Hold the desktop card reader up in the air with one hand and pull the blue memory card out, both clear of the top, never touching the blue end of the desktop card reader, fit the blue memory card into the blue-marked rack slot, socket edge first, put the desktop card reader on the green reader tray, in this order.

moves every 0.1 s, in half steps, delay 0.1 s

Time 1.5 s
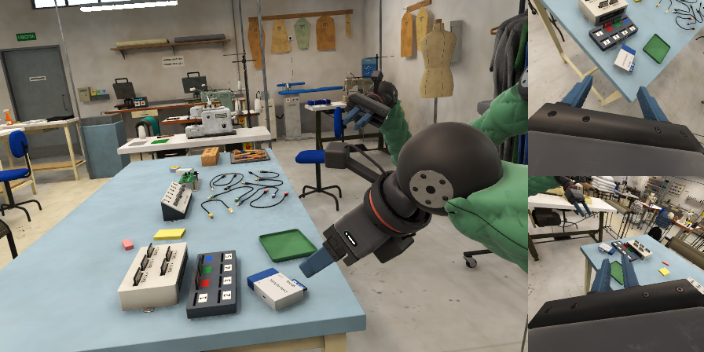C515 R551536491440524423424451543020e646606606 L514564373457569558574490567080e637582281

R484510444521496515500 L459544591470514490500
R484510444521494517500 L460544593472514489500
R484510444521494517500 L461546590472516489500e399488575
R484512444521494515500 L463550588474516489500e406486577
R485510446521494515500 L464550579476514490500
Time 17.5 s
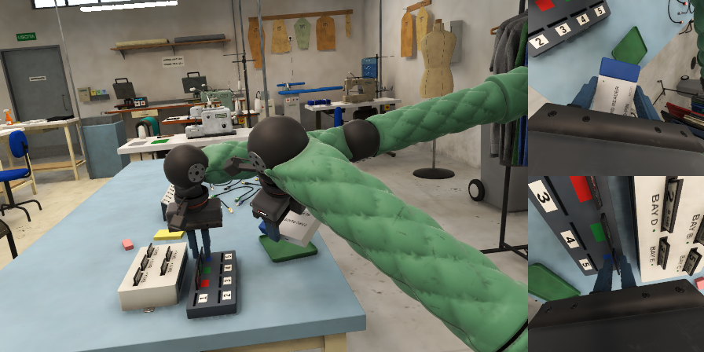C515 R456596442499598520400500492020e561548505 L503569417502579561560450562062e593584319

hold
R503482503 L502494520497504505500
R505466505 L503494541495510510500e478502533
R509444516497500503500 L504500563490516517500e470502546
R513432530494498508500 L504508578489520520500
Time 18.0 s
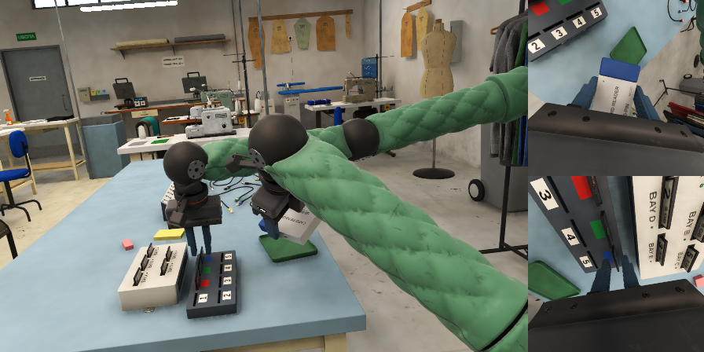C515 R456593443498598520400500492020e561546506 L503569420502580560564453561062e591584321

R518426549490496515500 L502518587488522522500
R523430560487496520500e509516597 L502524589488524522500
R527440573486496525500e517528610 L502528589486524523500
R528450577486494525540 L502528587486524523500
R531456585484494525540 L503534584486526523500
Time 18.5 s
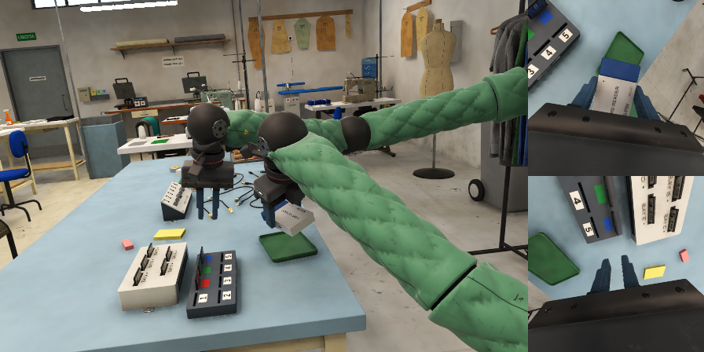C515 R460576455483598511402484490020e562548531 L503575442497586551582473550062e584583333

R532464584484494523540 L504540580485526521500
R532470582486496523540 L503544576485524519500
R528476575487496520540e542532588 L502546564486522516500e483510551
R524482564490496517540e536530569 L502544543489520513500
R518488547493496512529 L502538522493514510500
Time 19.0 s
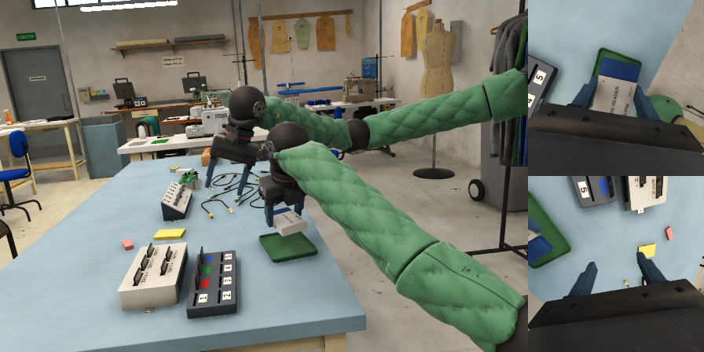C515 R468567476462593498408462489081e573555563 L503586462491591540594495533062e578583346

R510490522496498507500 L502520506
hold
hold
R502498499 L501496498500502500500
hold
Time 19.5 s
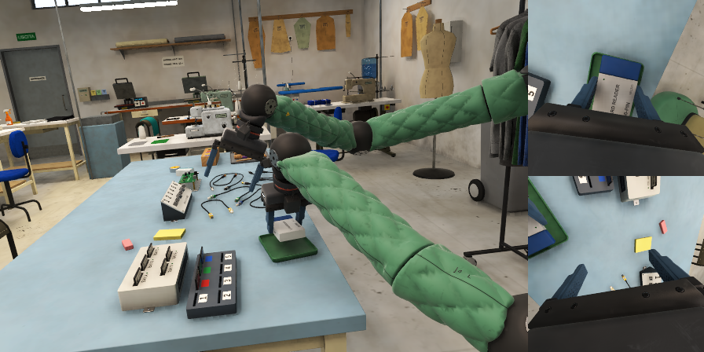C515 R470566482457590494411456489110e577558571 L503592465489592538596500527062e578584348

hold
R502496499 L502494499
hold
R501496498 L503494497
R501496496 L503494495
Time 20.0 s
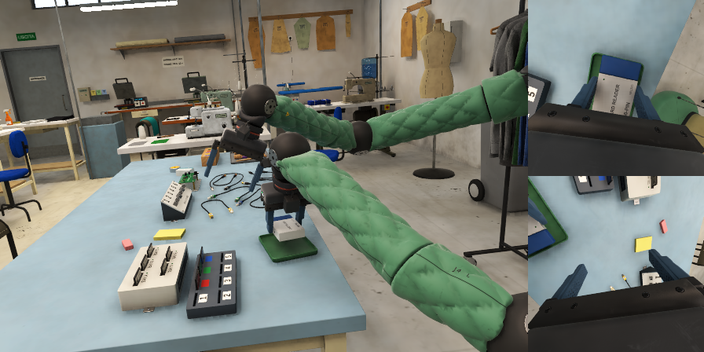C515 R470566483457590494411456489110e577558571 L503592465490592538597500526062e578584348

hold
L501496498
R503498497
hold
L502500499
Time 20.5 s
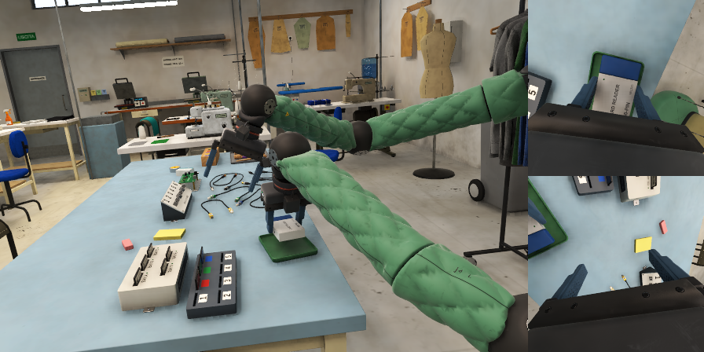C515 R470566482457590494411457489110e577557570 L503591464490592538597500526062e578584347

R502496499 L504508499
L503516497
L503522497
L501524498
L502522499501502502500
